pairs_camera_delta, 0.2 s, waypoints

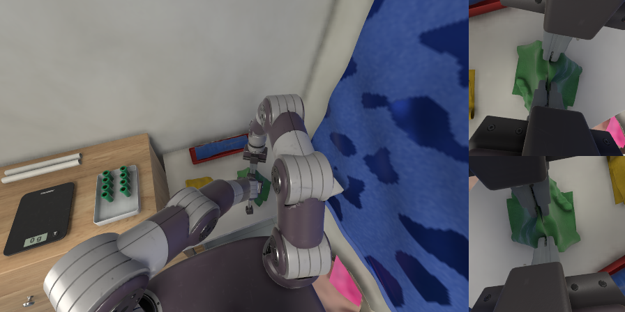R 84 61 879, -3 74 67, -98 -15 12, 2. L 72 119 847, 14 7 99, 98 17 -14, 7. Base. Head -20 52. Camera 828, 0 -61 -79

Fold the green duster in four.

R: position x=+14 y=+0 z=-17 rotation rx=-0.1 ry=+0.9 rz=+1.2 grip=-2 | L: position x=+11 y=-1 z=-17 rotation rx=-0.1 ry=+0.5 rz=+1.5 grip=-3 | base forward=+0 left=+0 turn_left=+0.0
